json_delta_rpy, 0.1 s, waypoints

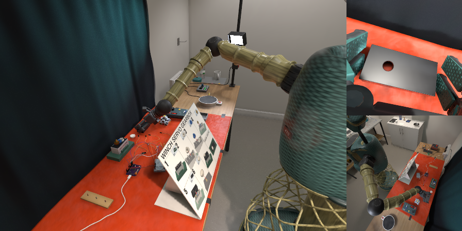R 856 -448 26, 70 -25 -67, -34 -94 0, 103. Base. Camera 594 616 701, 5 -87 -50, -100 -3 -5

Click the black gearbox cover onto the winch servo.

{"arm": {"position": {"x": -0.1, "y": 0.2, "z": 0.4}, "grip": 0.73}, "base": {"forward": 0.4, "left": 0.0, "turn_left": 0.0}}
